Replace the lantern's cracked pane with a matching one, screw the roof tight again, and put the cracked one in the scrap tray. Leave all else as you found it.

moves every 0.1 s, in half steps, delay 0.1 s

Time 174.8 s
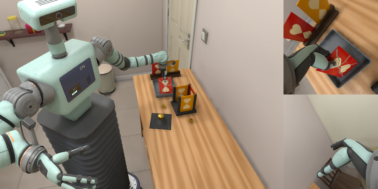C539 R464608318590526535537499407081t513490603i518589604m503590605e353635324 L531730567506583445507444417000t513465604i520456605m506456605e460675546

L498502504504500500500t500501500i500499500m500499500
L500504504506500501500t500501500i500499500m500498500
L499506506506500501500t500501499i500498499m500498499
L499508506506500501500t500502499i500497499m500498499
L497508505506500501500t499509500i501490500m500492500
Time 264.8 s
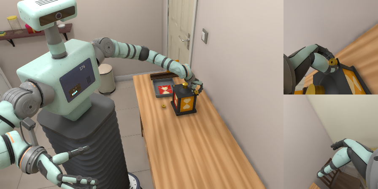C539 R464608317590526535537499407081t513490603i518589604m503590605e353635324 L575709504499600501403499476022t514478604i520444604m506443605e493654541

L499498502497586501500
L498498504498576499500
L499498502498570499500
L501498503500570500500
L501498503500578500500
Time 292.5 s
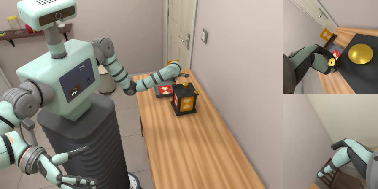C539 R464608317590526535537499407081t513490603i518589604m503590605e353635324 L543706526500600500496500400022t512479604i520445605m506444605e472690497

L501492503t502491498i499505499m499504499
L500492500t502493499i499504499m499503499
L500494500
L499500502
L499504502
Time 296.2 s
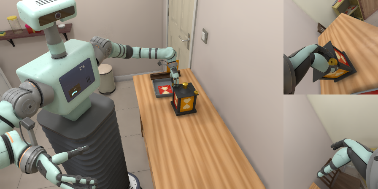C539 R464608317590526535537499407081t513490603i518589604m503590605e353635324 L543708526500600501475499597021t513478604i520445605m505444605e468660555

L504498502499600502500
L504498502500576500500
L502498501502546501500
L502498501502522501500
L502498501500508500500
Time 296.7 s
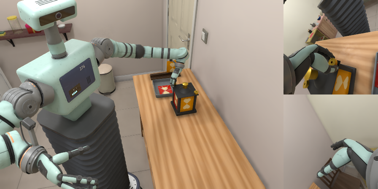C539 R464608317590526535537499407081t513490603i518589604m503590605e353635324 L543708526500600500549500587021t513478604i520445605m505444605e486655547

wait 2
Lt499491498i499506499m500505499
Lt499497500i500502500m500502500
Lt500501500i500499500m500499500
Lt500501500
Lt500502500i500498500m500498500
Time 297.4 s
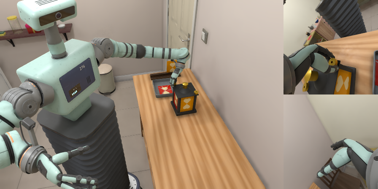C539 R464608317590526535537499407081t513490603i518589604m503590605e353635324 L543708526500600500552500585024t513479605i520443606m505442605e487655546

L500500500t500502500i500498500m500498500
Lt500505500i500494500m500495500
Lt500503500m500496500
Lt499502500i500497500m500498500
hold
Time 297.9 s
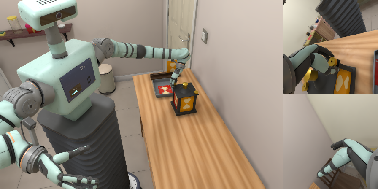C539 R464608317590526535537499407081t513490603i518589604m503590605e353635324 L543709526500600500552500585033t513483605i520437606m505438605e487655546

L498496499500492500500
L498498499500456500500
L497498501501416498500
L496498503501398498500e413524544
L496496503498396499500
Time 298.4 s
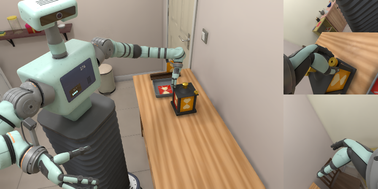C539 R465608317590526535537499407081t513490603i518589604m503590605e353635324 L543709526499600501511499599034t513484605i520437606m505438605e480656551

L497496501498394499500
L498496499501394498500e417516524
L498496499501396498500
L499496497499400497500e443516507
L501498498499406497500
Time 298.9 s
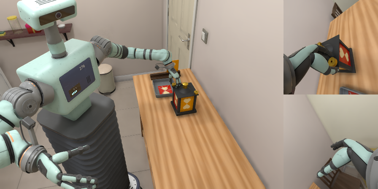C539 R464607318590526535537499407081t513490603i518589604m503590605e353634324 L543709526498600501423498564034t513484605i520437606m505438605e458661559

L500498500499408497500e470540479
L500498500501406498500
L500496500501402498500e499568439
L501496498501398498500
L501498498500396500500
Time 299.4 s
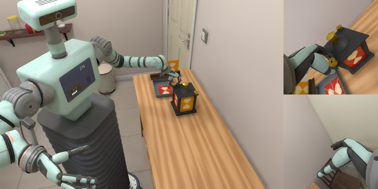C539 R464607318590526535536499407081t513490603i518589604m503590605e353635324 L543709526500600499403500478034t513484605i520437606m505438605e451673551

L500498500502394501500
L500498500502394501500
L501498498502396501500
L499498497503400504500
L497500496503426504500
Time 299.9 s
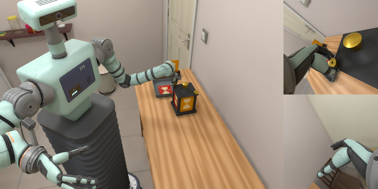C539 R464608317590526535536499407081t513490603i518589604m503590605e353635324 L543708527502600499466499406034t513484605i520437606m505438605e463690517

L498500495503456504500
L498500499501480503500
hold
hold
hold
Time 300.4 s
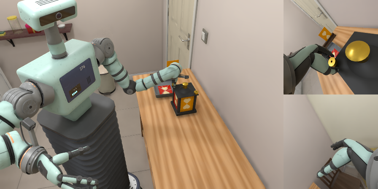C539 R464608317590526535537499407081t513490603i518589604m503590605e353635324 L543709526500600500496500400034t513484605i520437606m505438605e471690501

hold
hold
hold
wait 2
Lt500494500i500507499m500505500
L501498503
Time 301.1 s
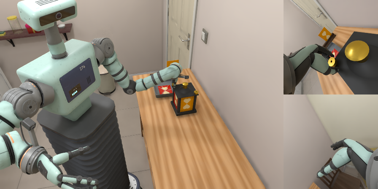C539 R464608317590526535537499407081t513490603i518589604m503590605e353635324 L543709526500600500495500400034t513484605i520437606m505438605e471690501

Lt500494500i500506500m500505500
Lt500498500i500501500m500501500
Lt501493498i499503499m500502499
Lt501488496i499505498m500504498
L499496502500520500500t501487496i499506498m500505498e483504534
L499496502501558498500t501487497i499507499m500507498
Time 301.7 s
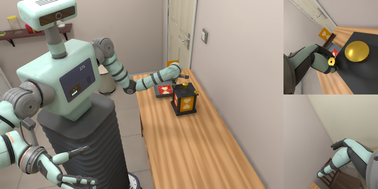C539 R464608317590526535537499407081t513490603i518589604m503590605e353635324 L543709526500600500495500400023t513478604i520443605m505442605e471690501

L498496504501586498500t501490498i499506499m500506498
L497496505498598499500t501488497i499506499m500507498e441474642
L498498504497602501500m500506498
L498498504499606502500t501486496
L499498502499608502500
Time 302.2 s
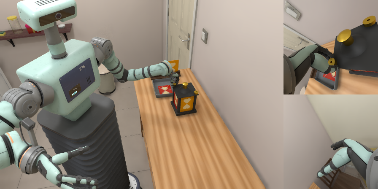C539 R464608317590526535537499407081t513490603i518589604m503590605e353635324 L543709526500600500427500431021t513478604i520444605m505443605e458685532

L499498502497608501500
L501498503497606501500
L501498503498602499500
L501498503498598499500t499487496e517434542
L501498503497594501500
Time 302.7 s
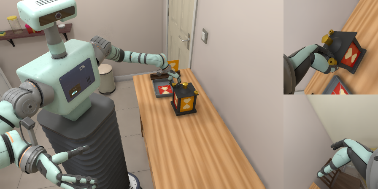C539 R464607317590526535537499407081t513490603i518589604m503590605e353635324 L543709526499600501403499525021t514477604i520444605m505443605e453663559

L503496504497596501500e544478502
L504498502498602499500
L504498502498606499500
L504496502497608501500
L504496502499608502500
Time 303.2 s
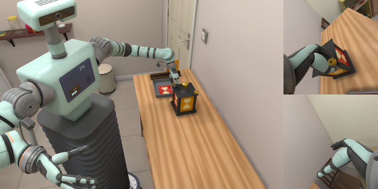C539 R464608317590526535537499407081t513490603i518589604m503590605e353635324 L542709526500600501463499593021t513477604i520444605m505443605e466657559

L503496499500608500500
L503496499500590500500
L503496499500560500500
L502496501500534500500t498488497
L500496500
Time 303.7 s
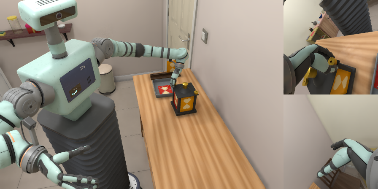C539 R464608317590526535537499407081t513490603i518589604m503590605e353635324 L543709526500600500546500589021t513477604i520443605m505443605e486653548

hold
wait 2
Lt499494499i500503499m500503499
Lt500501500i500501500m500501500
Li500499500m500499500
Lt500501500i500498500m500498500
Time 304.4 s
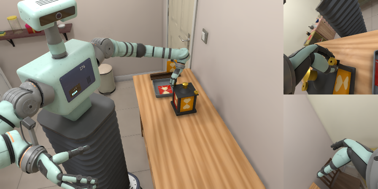C539 R464608317590526535537499407081t513490603i518589604m503590605e353635324 L543709526500600500551500586024t513479604i521443606m505442605e487653547

Lt500502500i500498500m500498500
Lt500503500i499497500m500497500
Lt500504500i499496500m500497500
Lm500498500
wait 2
L498496499500476500500t500501500
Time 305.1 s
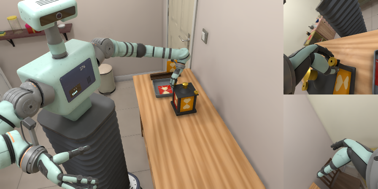C539 R464608317590526535537499407081t513490603i518589604m503590605e353635324 L543709526500600500551500586033t513483604i520437606m505438605e487653547

L498496499500432500500
L497498501500404500500e420518545
L496496503501394498500
L496496503501392498500
L497496501499392497500
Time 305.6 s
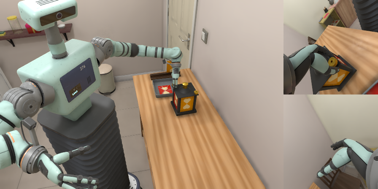C539 R464608317590526535537499407081t513490603i518589604m503590605e353635324 L543709526499600501490499599034t513484604i520437606m505438605e473656556

L498496499499396497500e426502528
L499496497499402497500
L499498497499408497500e458506508
L499498497498414499500e469528491
L500496500498414499500
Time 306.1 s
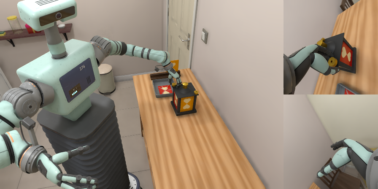C539 R464607317590526535536499407081t513490603i518589604m503590605e353635324 L543709526499600500412499548034t513484604i520437606m505438605e455656562

L502496501501408498500e489564459
L502498501503400499500
L500498500501394498500
L500496500500392500500
L501496498502392501500
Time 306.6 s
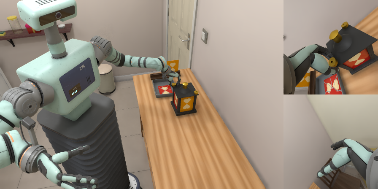C539 R464607318590526535536499407081t513490603i518589604m503590605e353635324 L543709526501600499408500461034t513484604i520437606m505438605e454673550

L503498499502392501500
L502498501502392501500
L497500496503410504500
L496500494503440504500
L499500497503468504500
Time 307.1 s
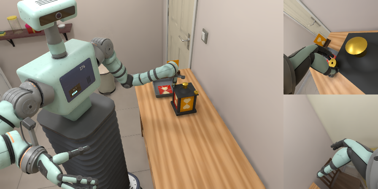C539 R464608317590526535536499407081t513490603i518589604m503590605e353635324 L543708526502600499482499402034t513484604i520437606m505438605e468690512

hold
L496498503
L496498503500500500500
L499498502
Lt500495500i500506500m500505500
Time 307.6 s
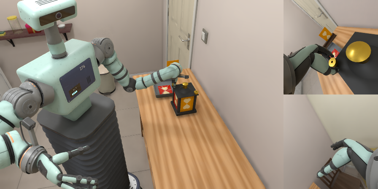C539 R464608317590526535537499407081t513490603i518589604m503590605e353635324 L543709526500600500496500400034t513484604i520437606m505438605e471690505

hold
Lt500495500i500506500m500505500
Lt500496500i500504500m500503500
Lt500497499i500503499m500502499
Lt500492498i500505498m500504498
Lt501487497i499506498m500505498
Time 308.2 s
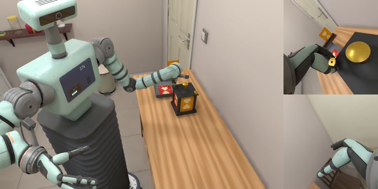C539 R464608317590526535537499407081t513490603i518589604m503590605e353635324 L543709526500600500496500400024t513479604i520443605m505443605e471689505

Lt501488497
L499496502500518500500t501487497i499507499m500506499
L499496502500552500500e465498581
L498498504500576500500m499507498
L498498504498584499500i499507498
L498498504497590501500
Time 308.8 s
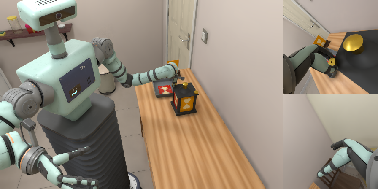C539 R464608317590526535537499407081t513490603i518589604m503590605e353635324 L543709526500600501463501407021t513478604i520444606m505444605e465688520

L499498502499596502500t501488497i499506498m500505498e458428635
L499498502497598501500t500489497
L499500502497600501500
L499498502497600501500t500487496
L497498501497598501500
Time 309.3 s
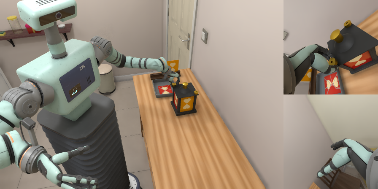C539 R464608317590526535537499407081t513490603i518589604m503590605e353635324 L543709526500600500404500471021t514478604i520444605m505445605e454670553

L499498502498592499500t500488497i499507498
L500498500498584499500m500506498e516440530
L500498500498580499500
L499498502497580501500e531482500
L499498502499584502500
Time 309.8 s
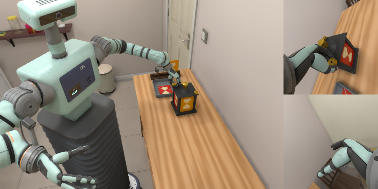C539 R464608318590526535537499407081t513490603i518589604m503590605e353635324 L543709526500600500415500553021t513478604i520444605m505444605e457651564

L499498502500592500500
L499498502500598500500
L500498500500600500500
L500498500500600500500
L499498502499598502500
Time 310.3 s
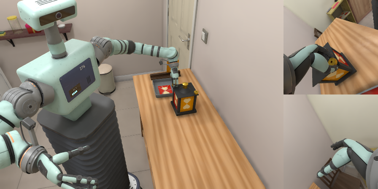C539 R464608317590526535536499407081t513490603i518589604m503590605e353635324 L543709526500600500488500599021t513477604i520444605m505444605e472652558

L499498502500584500500
L500496500502558501500
L497496501502530501500
L497498501502512501500
hold
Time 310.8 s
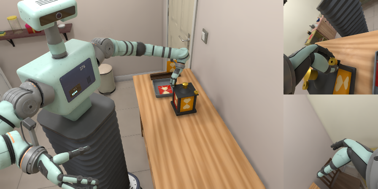C539 R464608317590526535537499407081t513490603i518589604m503590605e353635324 L543709526500600499551501586021t514478604i520444605m505444605e487651548

hold
hold
hold
hold
L496498500
hold
